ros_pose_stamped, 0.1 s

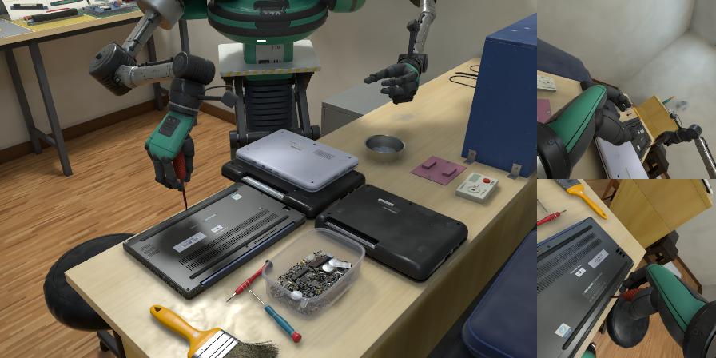R 529 -234 88, -16 7 -99, 72 -68 -16, 9, tips 15 33 124, 23 58 125, 5 56 125, -10 43 56, -22 42 51. L 363 211 207, 37 -93 -2, -93 -36 -3, 42, tips 15 -18 124, 23 -75 126, 6 -75 125, -10 -40 66, -21 -39 60. Base. Camera 1373 -137 584, -85 8 -51, 11 99 -2
right_pose: {position: {x: 0.5289, y: -0.2341, z: 0.0884}, orientation: {x: -0.914, y: -0.397, z: 0.057, w: 0.065}}
right_gripper: {position: 0.0094}
right_thumb: {thumb_x: 0.0147, thumb_y: 0.0327, thumb_z: 0.1241}
right_index: {index_x: 0.0233, index_y: 0.0585, index_z: 0.1251}
right_middle: {middle_x: 0.0054, middle_y: 0.0559, middle_z: 0.1248}
right_ring: {ring_x: -0.0098, ring_y: 0.0435, ring_z: 0.0558}
right_little: {little_x: -0.0216, little_y: 0.0423, little_z: 0.0505}
left_pose: {position: {x: 0.3626, y: 0.2115, z: 0.2068}, orientation: {x: 0.584, y: -0.412, z: 0.585, w: 0.385}}
left_gripper: {position: 0.0418}
left_thumb: {thumb_x: 0.0145, thumb_y: -0.0181, thumb_z: 0.1245}
left_index: {index_x: 0.0232, index_y: -0.0748, index_z: 0.1256}
left_middle: {middle_x: 0.0059, middle_y: -0.0749, middle_z: 0.1254}
left_ring: {ring_x: -0.0102, ring_y: -0.0404, ring_z: 0.0661}
left_little: {little_x: -0.0214, little_y: -0.0388, little_z: 0.0596}
base: {forward: 0.0000, left: 0.0000, turn_left: 0.000}

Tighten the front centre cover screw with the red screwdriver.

right_pose: {position: {x: 0.5285, y: -0.2344, z: 0.0861}, orientation: {x: -0.924, y: -0.372, z: 0.055, w: 0.066}}
right_gripper: {position: 0.0006}
right_thumb: {thumb_x: 0.0165, thumb_y: 0.0487, thumb_z: 0.1191}
right_index: {index_x: 0.0218, index_y: 0.0490, index_z: 0.1221}
right_middle: {middle_x: 0.0059, middle_y: 0.0514, middle_z: 0.1230}
right_ring: {ring_x: -0.0099, ring_y: 0.0436, ring_z: 0.0557}
right_little: {little_x: -0.0212, little_y: 0.0424, little_z: 0.0505}
left_pose: {position: {x: 0.3632, y: 0.2113, z: 0.2067}, orientation: {x: 0.584, y: -0.412, z: 0.584, w: 0.385}}
left_gripper: {position: 0.0420}
left_thumb: {thumb_x: 0.0146, thumb_y: -0.0182, thumb_z: 0.1245}
left_index: {index_x: 0.0232, index_y: -0.0749, index_z: 0.1255}
left_middle: {middle_x: 0.0059, middle_y: -0.0750, middle_z: 0.1254}
left_ring: {ring_x: -0.0102, ring_y: -0.0405, ring_z: 0.0656}
left_little: {little_x: -0.0211, little_y: -0.0388, little_z: 0.0596}
